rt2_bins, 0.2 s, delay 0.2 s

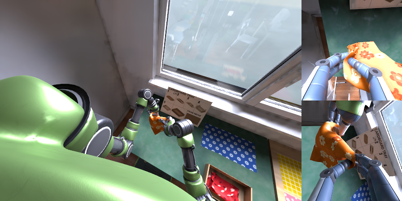R 404 53 338, 65 29 -70, 76 -28 59, 0, tips 0 -5 146, 12 4 147, -12 3 147. L 436 182 257, 1 0 -100, -14 -99 0, 0, tips 0 -1 142, 12 -13 146, -12 -16 144. Base. Camera 96 33 1010, 50 25 -83, 45 -89 0

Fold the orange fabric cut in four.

0 128 128 130 126 125 126 254 128 128 128 128 128 128 128 128 128 128 129 129 127 125 130 255 128 150 139 128 113 134 128 116 132 128 128 128
